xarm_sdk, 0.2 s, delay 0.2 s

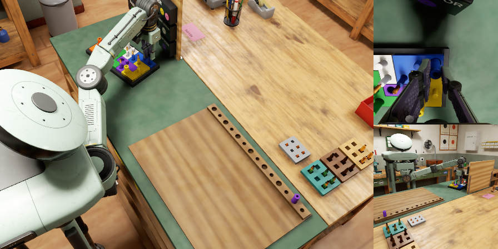R 655 482 984, 0 0 -100, 32 -95 0, 17. Base. Camera 163 -593 2079, 33 49 -81, 86 -50 4
arm.set_servo_cartesian([655.4, 482.3, 983.7, 180.0, -0.1, 18.4])
arm.set_gripper_position(124)
base.move(0.0, 0.0, 0.0)

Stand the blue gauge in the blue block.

arm.set_servo_cartesian([656.0, 482.1, 971.1, 179.9, -0.1, 18.4])
arm.set_gripper_position(71)
base.move(0.0, -0.2, 0.0)
